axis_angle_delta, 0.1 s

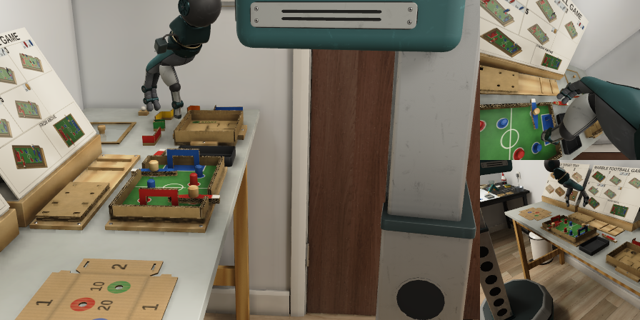R 412 -209 175, 0 0 -100, 84 -54 0, 70, tips 15 4 125, 24 90 125, 6 89 125. Base. Camera -64 850 463, 27 -90 -33, -96 -28 -2

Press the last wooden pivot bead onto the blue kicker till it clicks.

done
